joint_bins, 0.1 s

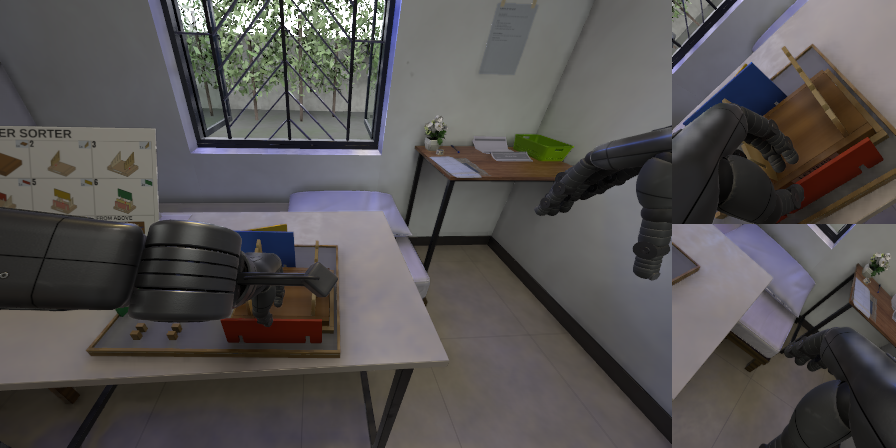R joints 151 73 -86 114 -83 100 -138, 425 -335 277, 0 0 -100, 100 0 0, 96, tips 15 -12 123, 21 106 124, 4 106 125, -13 107 122, -28 104 102. L joints 140 29 -111 121 72 -67 90, 499 46 99, 6 -1 -100, -99 14 -6, 18, tips 15 -30 124, 24 -63 125, 7 -64 125, -10 -41 66, -21 -39 60. Torso joints 124. Base. Camera 223 -14 433, 83 -12 -54, -12 -99 3

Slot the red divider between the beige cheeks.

128 128 128 128 128 128 128 255 128 128 128 128 128 128 128 128 128 128 128 128 128 128 128 128 128 128 128 127 128 130 47 128 128 128 128 128 128 128 128 128 128 128 128 128 128 128 128 128 128 128
